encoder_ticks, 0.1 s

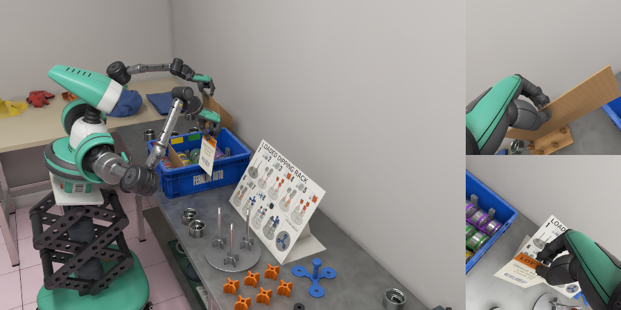R joints 131 77 -66 103 90 -103 24, 464 -379 324, 0 -2 -100, 100 1 0, 0, tips 15 40 124, 24 50 125, 6 52 126, -10 43 56, -22 42 51. L joints 139 35 -101 87 76 -67 54, 672 116 280, 26 0 -97, -96 3 -26, 0, tips 15 -40 124, 24 -52 125, 7 -53 125, -10 -42 56, -22 -42 51. Torso joints 144. Base. Camera -106 -1726 1059, 39 78 -49, 90 -44 1
3536,2927,1292,3217,3070,878,2316,0,15,40,124,24,50,125,6,52,126,-10,43,56,-22,42,51,3631,2452,897,3034,2917,1287,2659,0,15,-40,124,24,-52,125,7,-53,125,-10,-42,56,-22,-42,51,144,0,0,2048

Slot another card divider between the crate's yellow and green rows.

3537,2927,1292,3217,3070,877,2316,0,17,59,117,21,40,121,6,43,122,-10,43,56,-21,41,52,3657,2393,905,3070,2940,1233,2739,0,17,-58,117,21,-43,121,5,-46,120,-11,-42,56,-22,-42,51,143,0,0,2048
